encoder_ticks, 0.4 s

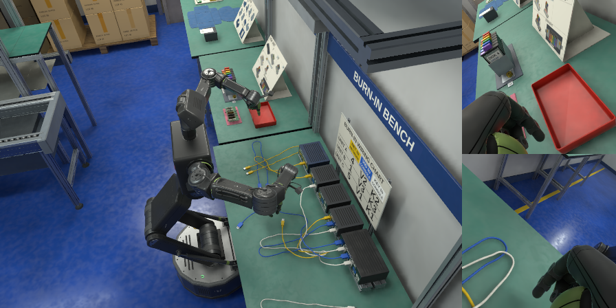R joints 109 45 -123 107 -65 101 41, 345 -287 108, 4 -14 -99, -96 -29 0, 7, tips 15 31 124, 15 63 126, 6 44 74, -10 41 66, -22 39 59. L joints 113 66 -114 118 -115 106 -40, 430 402 171, 17 1 -99, 0 -100 -1, 11, tips 15 -28 125, 15 -66 125, 6 -43 74, -10 -40 66, -21 -39 60. Torso joints 387. Base. Camera 85 -1245 1498, 7 71 -70, 98 -17 -8
3283,2563,645,3268,1308,3199,2516,7,15,31,124,15,63,126,6,44,74,-10,41,66,-22,39,59,3335,2803,748,3389,744,3257,1592,11,15,-28,125,15,-66,125,6,-43,74,-10,-40,66,-21,-39,60,387,0,0,2048

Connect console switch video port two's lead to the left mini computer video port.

3287,2630,626,3406,1425,3037,2916,7,14,32,124,15,62,126,6,44,74,-10,41,66,-21,39,59,3336,2802,749,3389,745,3259,1591,11,15,-28,125,15,-66,125,6,-43,74,-10,-41,65,-21,-39,59,385,0,0,2048
